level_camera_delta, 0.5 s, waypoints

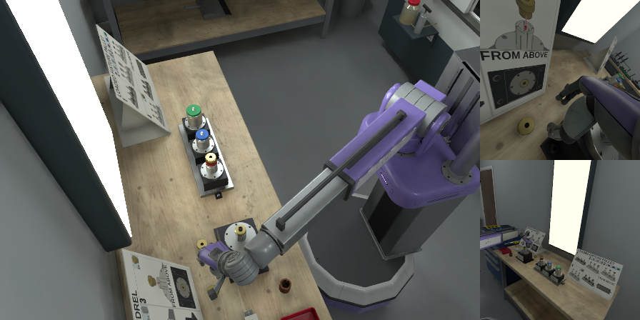R -84 1148 421, 0 100 1, -69 -1 72, 48, tips 15 16 122, 24 79 123, 6 79 123, -8 32 78, -18 33 70. Base. Camera 2092, 0 82 58, 100 0 0

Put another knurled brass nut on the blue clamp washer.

R502548461500507500501t500500500i500500500r500500500l500500500 B500500500
